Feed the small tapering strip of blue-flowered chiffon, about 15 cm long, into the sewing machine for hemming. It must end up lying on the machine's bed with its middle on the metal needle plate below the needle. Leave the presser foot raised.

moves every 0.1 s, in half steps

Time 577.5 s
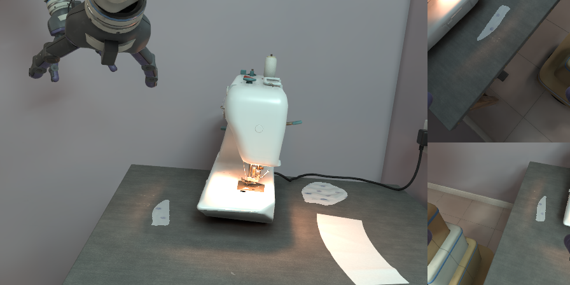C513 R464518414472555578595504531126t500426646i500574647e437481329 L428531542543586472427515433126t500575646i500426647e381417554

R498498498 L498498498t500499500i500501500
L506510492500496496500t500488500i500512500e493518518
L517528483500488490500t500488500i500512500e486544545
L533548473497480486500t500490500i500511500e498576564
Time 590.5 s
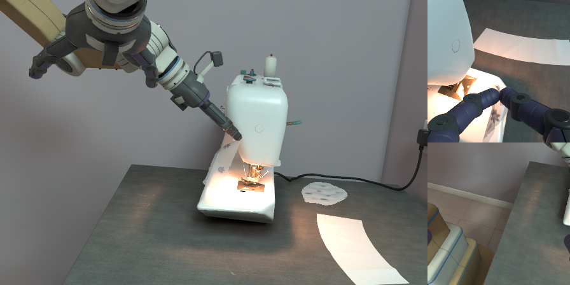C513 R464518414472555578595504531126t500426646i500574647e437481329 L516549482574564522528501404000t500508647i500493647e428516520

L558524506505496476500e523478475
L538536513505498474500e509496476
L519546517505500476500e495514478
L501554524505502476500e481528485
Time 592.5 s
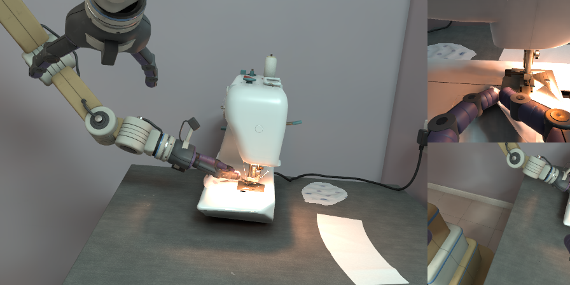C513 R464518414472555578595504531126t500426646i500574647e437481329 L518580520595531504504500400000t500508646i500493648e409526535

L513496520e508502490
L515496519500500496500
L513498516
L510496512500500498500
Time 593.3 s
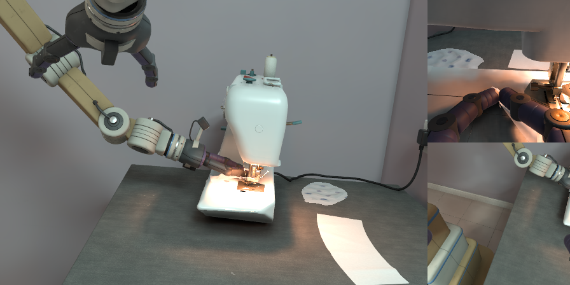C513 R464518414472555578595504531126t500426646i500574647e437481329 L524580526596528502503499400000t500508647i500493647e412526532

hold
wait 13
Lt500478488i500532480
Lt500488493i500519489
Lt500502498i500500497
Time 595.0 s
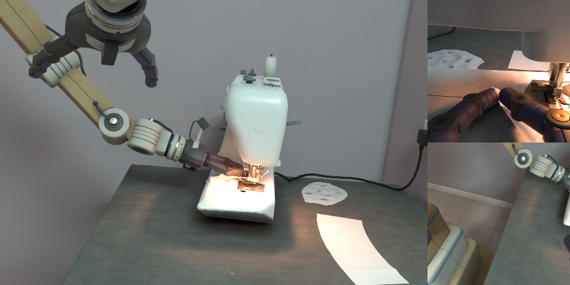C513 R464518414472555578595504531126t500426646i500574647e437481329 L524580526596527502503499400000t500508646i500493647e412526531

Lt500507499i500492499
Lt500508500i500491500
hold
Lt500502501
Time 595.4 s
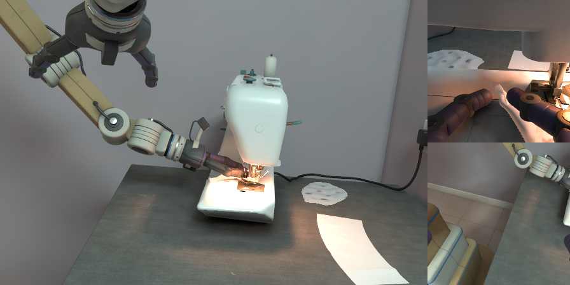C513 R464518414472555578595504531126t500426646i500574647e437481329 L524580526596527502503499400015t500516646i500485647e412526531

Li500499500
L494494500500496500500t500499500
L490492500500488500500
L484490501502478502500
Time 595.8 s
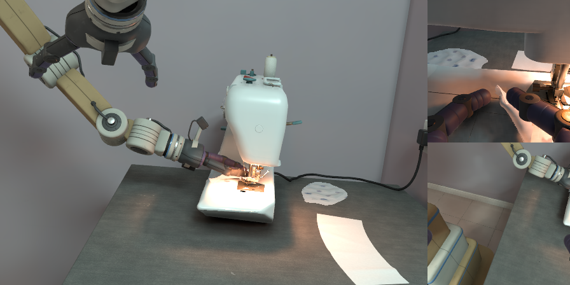C513 R464518414472555578595504531126t500426646i500574647e437481329 L523579526596528508509500400014t500516646i500485647e412526531

L478488497502470502500
L470486497500474502500
L460486496500488502500
L460488494500506502500
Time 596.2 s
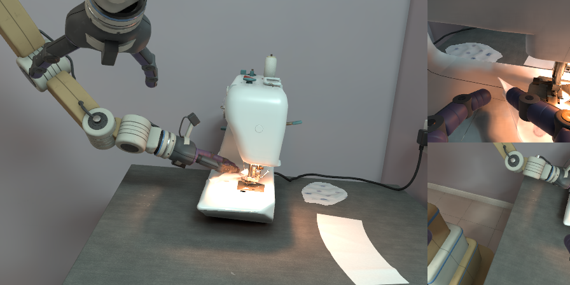C513 R464518414472555578595504531126t500426646i500574647e437481329 L517578526593530521522500403014t500515646i500485647e407529532

L468490489500522502500e480484553
L475492483500532502500
L481492483500536502500
L483494481500536502500
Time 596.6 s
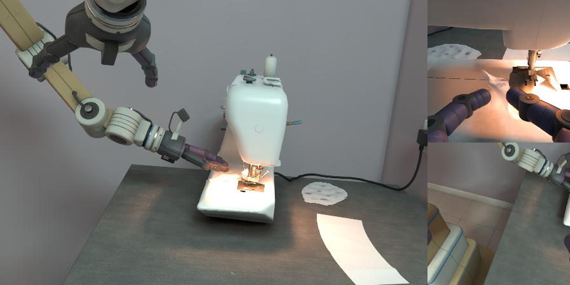C513 R464518414472555578595504531126t500426646i500574647e437481329 L511576521595532500499501400014t500515646i500485647e403525543

L483496481500536502500
L485496481500536502500
L489498480500538502500
L491498482500534502500
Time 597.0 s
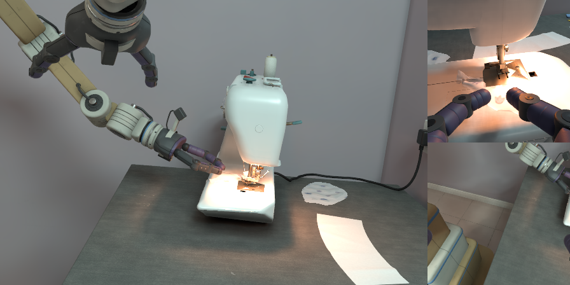C513 R464518414472555578595504531126t500426646i500574647e437481329 L509576516591533475473501404014t500515646i500485647e402520550

L493498484500528504500
L496496490500520502500
hold
hold
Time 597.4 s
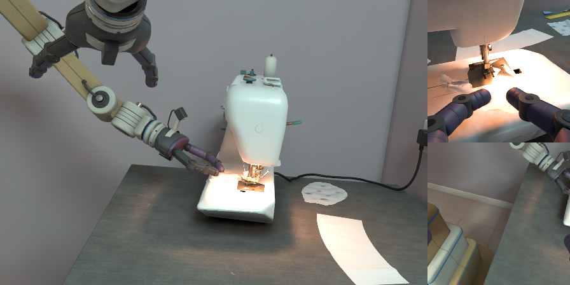C513 R464518414472555578595504531126t500426646i500574647e437481329 L508577515587534465462500407014t500515646i500485647e403518551

hold
hold
hold
L500496498
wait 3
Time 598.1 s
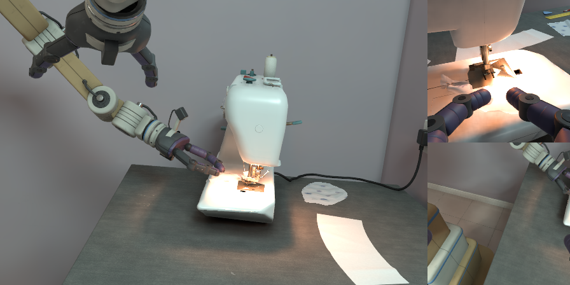C513 R464518414472555578595504531126t500426646i500574647e437481329 L508577514587534465462500407014t500515646i500485647e403518551

L502502496498506500500
L506508494498510498500
L508514494498512496500
L506518496498510496500
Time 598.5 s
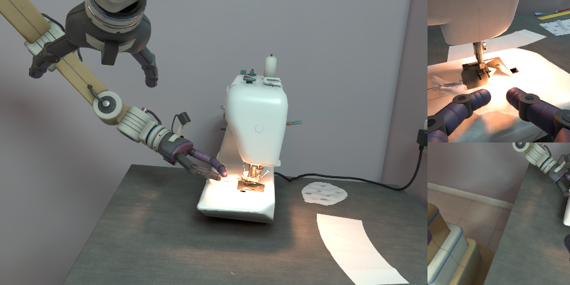C513 R464518414472555578595504531126t500426646i500574647e437481329 L510579513585532458456500410014t500515646i500485647e406519548

L502514496500506498500
L500508496
L500502490500494500500
L499500482500486500500
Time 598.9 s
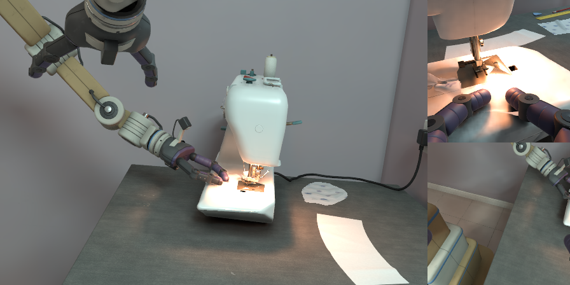C513 R464518414472555578595504531126t500426646i500574647e437481329 L511581512585531458456500410013t500515646i500485647e407521545

L503500476500480500500
L507500472500474498500t500501501e501518474
L509500468500472498500i500501500
L511500470500472498500t500502501
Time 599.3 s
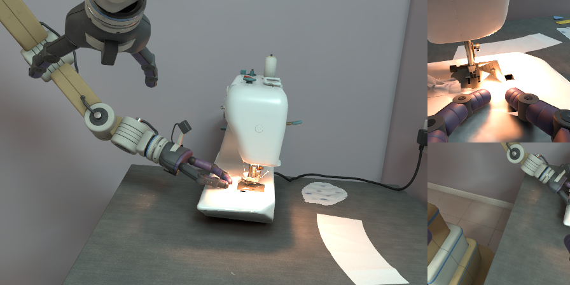C513 R464518414472555578595504531126t500426646i500574647e437481329 L513581507592529475474500404013t500515646i500485646e407524540

L513500473500472498500
L515500475500472498500
L515500479500474498500
L517500481500478498500t500501500
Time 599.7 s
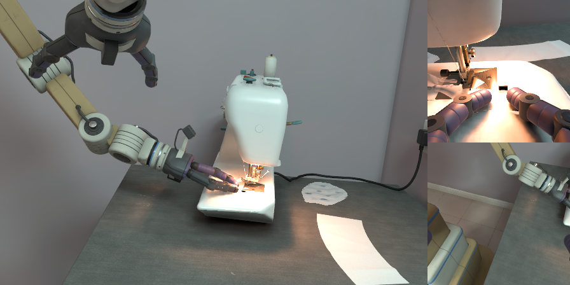C513 R464518414472555578595504531126t500426646i500574647e437481329 L517581502596528492492500400014t500516646i500485646e408529530

L517500485500480498500
L517500485500480498500
L514500487500484498500i500499501
L510500492500488500500t500499500
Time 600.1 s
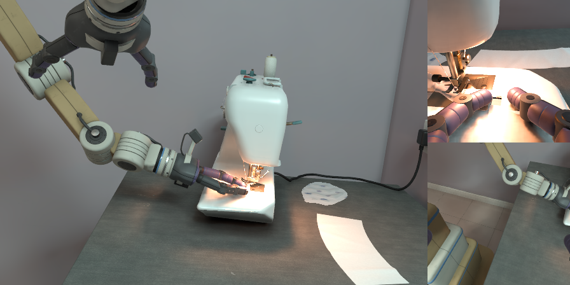C513 R464518414472555578595504531126t500426646i500574647e437481329 L521581500597526503503500400014t500517646i500486646e411531518

hold
hold
hold
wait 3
L496492502
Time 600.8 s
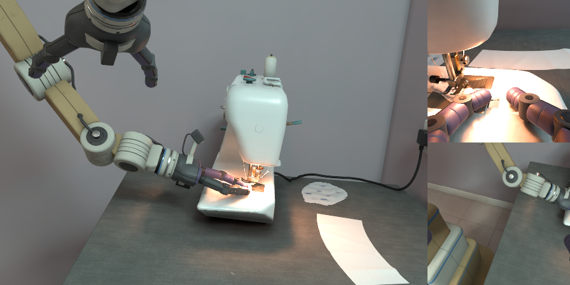C513 R464518414472555578595504531126t500426646i500574647e437481329 L522581499596526506506500400014t500516646i500485647e412531515

L494486500i500499500
L486478501i500500499
L476474503500500502500
L462474507498500506500
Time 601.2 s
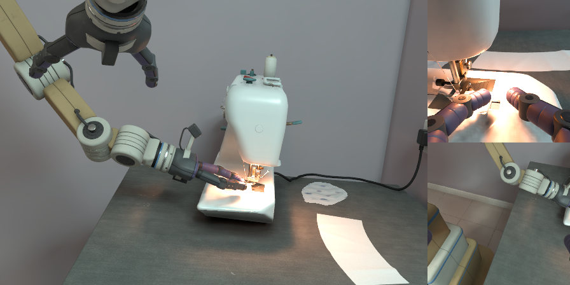C513 R464518414472555578595504531126t500426646i500574647e437481329 L519578499596527506506500400014t500516646i500485646e410532521

L446476510498500510500e472494563
L436472510499500514500
L428466511499500518500
L422462511499500520500
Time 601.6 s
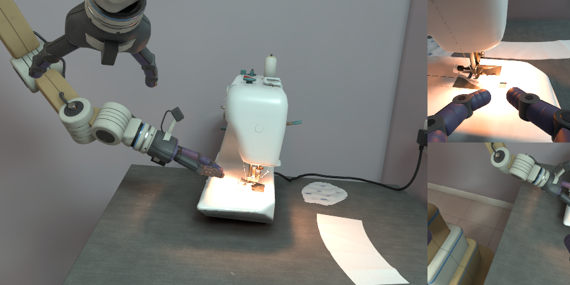C513 R464518414472555578595504531126t500426646i500574647e437481329 L506572501592538506506499400014t500516646i500485646e402530536

L422460511499500522500e470476561
L432464509501500522500
L446470506501500518500
L468482503500500510500
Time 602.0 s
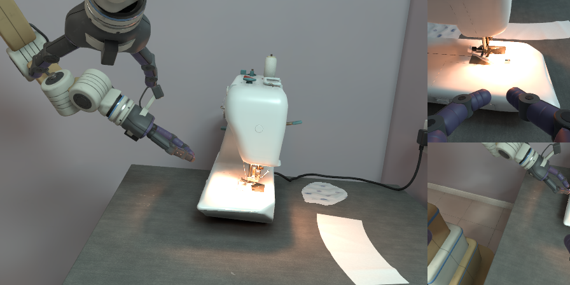C513 R464518414472555578595504531126t500426646i500574647e437481329 L491566503586552505506500400014t500516646i500485646e396525547

L488492500500500504500
hold
hold
hold
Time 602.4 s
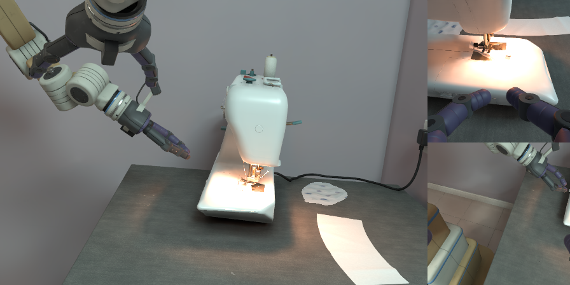C513 R464518414472555578595504531126t500426646i500574647e437481329 L490565503585553505506500400014t500516646i500485646e395525548

hold
L498498500
hold
hold
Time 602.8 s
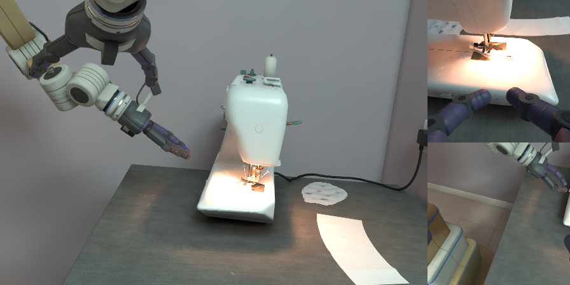C513 R464518414472555578595504531126t500426646i500574647e437481329 L490565503585553505506500400014t500516646i500485646e395525548

hold
hold
hold
hold
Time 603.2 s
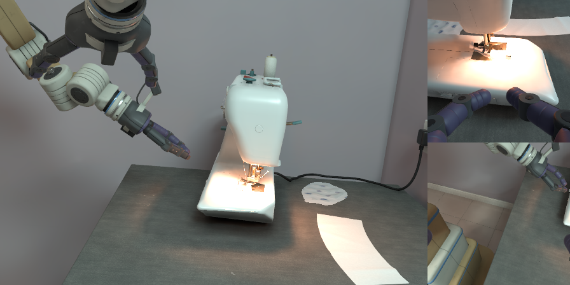C513 R464518414472555578595504531126t500426646i500574647e437481329 L490565503585553505506500400014t500516646i500485646e395525548

done
